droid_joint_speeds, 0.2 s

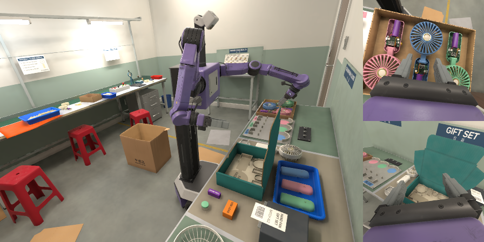R joints 161 21 -76 142 -128 111 136, 310 -439 219, 94 27 -21, 33 -88 34, 94. L joints 94 21 49 36 -6 -132 48, 555 328 64, -55 8 -83, 14 99 0, 56. Torso joints 716. Base. Camera 482 -1141 574, -44 80 -41, 89 44 -11

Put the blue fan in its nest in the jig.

[0.00, 0.01, 0.00, -0.01, 0.00, 0.00, 0.00, 0.00, -0.12, -0.05, -0.02, -0.13, -0.05, 0.08, -0.11, 0.40, 0.000, 0.000, 0.000, 0.00]
